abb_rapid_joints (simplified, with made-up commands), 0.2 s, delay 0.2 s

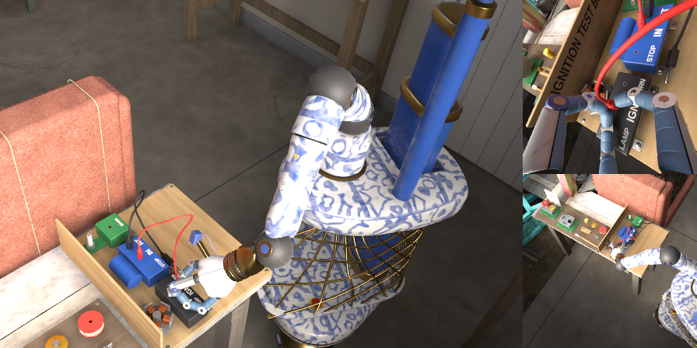R joints -45 43 4 96 -74 46 -85, 568 316 780, 70 -21 -68, -71 -26 -65, 8, tips 0 -11 130, 17 5 132, -8 0 129. Torso joints 389. Camera 704 959 1787, -29 -66 -70, -95 30 11
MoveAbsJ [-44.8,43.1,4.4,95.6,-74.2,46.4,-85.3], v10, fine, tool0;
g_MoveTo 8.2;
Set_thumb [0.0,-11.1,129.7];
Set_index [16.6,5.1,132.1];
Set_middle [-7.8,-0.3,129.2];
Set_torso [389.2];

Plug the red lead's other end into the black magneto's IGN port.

MoveAbsJ [-31.6,42.1,15.8,88.3,-53.6,47.2,-111.1], v300, fine, tool0;
g_MoveTo 14.7;
Set_thumb [0.0,-15.2,129.8];
Set_index [19.4,6.7,131.8];
Set_middle [-11.5,2.0,129.2];
